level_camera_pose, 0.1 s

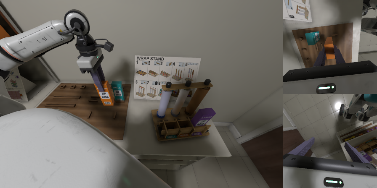R 474 214 -75, 0 100 0, -83 0 56, 128. L -195 309 362, 0 100 0, 1 0 -100, 30. Base. Head 34 45. Camera 525, 0 71 71, 100 0 0
R619553231500600500417500556128 L451577340500600500501500400030 B500500500 E500500

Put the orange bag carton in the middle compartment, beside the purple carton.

R619554231500600500417500556128 L464576335501600500502500400029
